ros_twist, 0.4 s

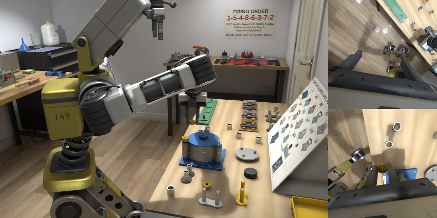R 411 57 908, -1 0 -100, 92 -38 -1, 27. L 339 340 1229, 0 0 -100, 0 -100 0, 110. Base. Camera 54 -972 1366, 21 91 -35, 97 -24 -3

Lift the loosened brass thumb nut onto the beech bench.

right_twist: {linear: {x: -0.004, y: 0.041, z: -0.119}, angular: {x: -0.01, y: -0.01, z: -1.20}}
right_gripper: {position: 0.000}
left_twist: {linear: {x: 0.000, y: 0.000, z: 0.000}, angular: {x: 0.00, y: 0.00, z: 0.00}}
left_gripper: {position: 0.110}
cmd_vel: {linear: {x: 0.000, y: 0.000}, angular: {z: 0.000}}
